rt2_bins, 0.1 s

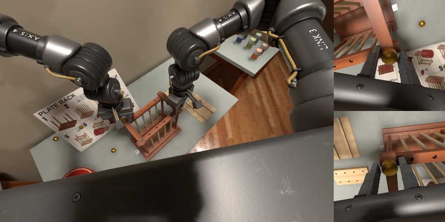R 398 -117 1066, 0 0 -100, -63 77 0, 34. L 379 120 1066, 0 0 -100, -2 100 0, 34. Base. Head -11 61. Camera 115 -12 1576, 47 -9 -88, -18 -98 0

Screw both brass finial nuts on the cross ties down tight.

0 128 128 128 128 128 162 164 128 128 128 128 128 162 160 128 128 128 128 128
